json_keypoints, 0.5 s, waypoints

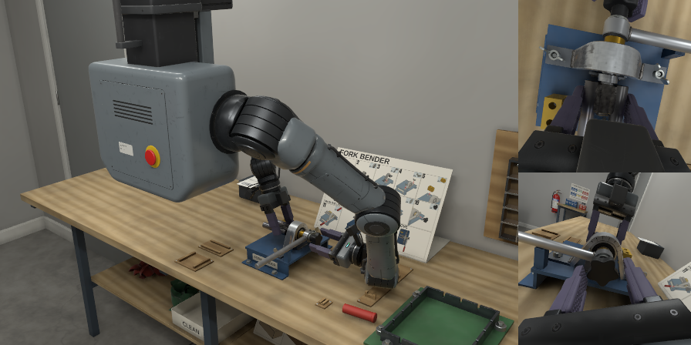R 466 -80 86, 0 100 0, 88 0 47, 53. L 462 56 90, 0 -38 -92, -100 0 0, 59. Base. Camera -702 -908 818, 70 63 -34, 67 -75 -3
{"right": {"points": [466.2, -200.5, 85.9, 433.7, -80.5, 68.6, 498.6, -80.4, 102.9]}, "left": {"points": [462.1, 102.1, 200.6, 422.8, 56.4, 89.6, 501.9, 56.4, 89.7]}, "base": [0.0, 0.0, 0.000]}

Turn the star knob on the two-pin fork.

{"right": {"points": [466.4, -200.5, 87.5, 457.4, -80.4, 63.0, 474.8, -80.5, 112.4]}, "left": {"points": [461.2, 101.9, 203.0, 428.5, 56.6, 91.6, 495.9, 56.9, 92.1]}, "base": [-0.4, -0.1, 0.000]}
